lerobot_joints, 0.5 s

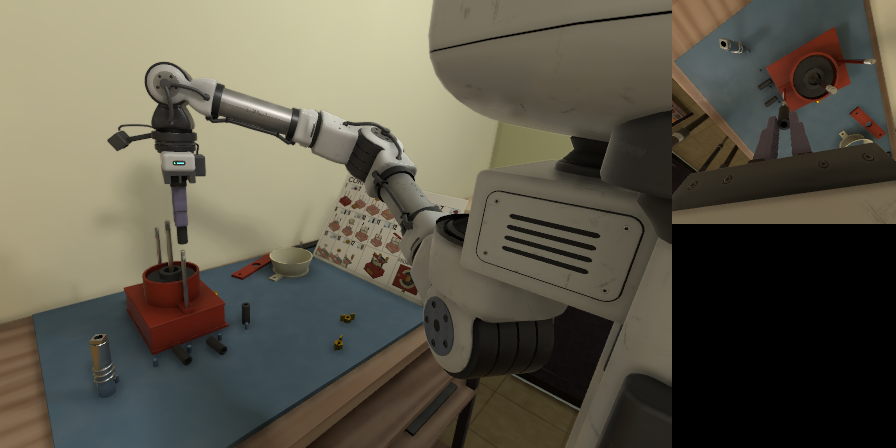R joints 34 112 -77 87 -68 103 -15, 746 123 1168, -1 1 -100, 95 -30 -1, 16. Torso joints 678. Base. Camera 140 353 1362, 65 -69 -30, -71 -70 7
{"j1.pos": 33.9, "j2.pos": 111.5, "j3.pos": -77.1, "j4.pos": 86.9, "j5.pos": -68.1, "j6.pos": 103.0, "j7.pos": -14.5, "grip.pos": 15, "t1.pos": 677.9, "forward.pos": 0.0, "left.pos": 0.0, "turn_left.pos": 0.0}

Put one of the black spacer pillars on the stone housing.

{"j1.pos": 34.0, "j2.pos": 110.8, "j3.pos": -77.7, "j4.pos": 87.8, "j5.pos": -68.8, "j6.pos": 101.9, "j7.pos": -14.3, "grip.pos": 0, "t1.pos": 678.0, "forward.pos": 0.0, "left.pos": 0.0, "turn_left.pos": 0.0}
